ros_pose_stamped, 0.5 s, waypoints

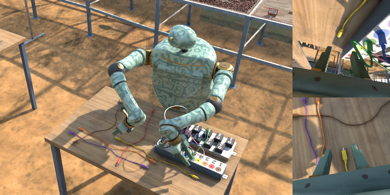R 553 -229 70, -15 -59 -80, -97 23 1, 44. L 647 196 101, 3 61 -79, -100 5 0, 44. Base. Camera 1797 335 1341, -76 -25 -61, -34 94 4
right_pose: {position: {x: 0.5528, y: -0.2288, z: 0.0699}, orientation: {x: 0.591, y: -0.741, z: 0.195, w: 0.253}}
right_gripper: {position: 0.0442}
left_pose: {position: {x: 0.6469, y: 0.1963, z: 0.1013}, orientation: {x: -0.654, y: 0.685, z: 0.220, w: 0.235}}
left_gripper: {position: 0.0435}
base: {forward: 0.0000, left: 0.0000, turn_left: 0.000}

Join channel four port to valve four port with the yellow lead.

right_pose: {position: {x: 0.5508, y: -0.2231, z: 0.0610}, orientation: {x: 0.580, y: -0.739, z: 0.211, w: 0.270}}
left_pose: {position: {x: 0.6580, y: 0.2296, z: 0.0400}, orientation: {x: -0.639, y: 0.685, z: 0.238, w: 0.255}}
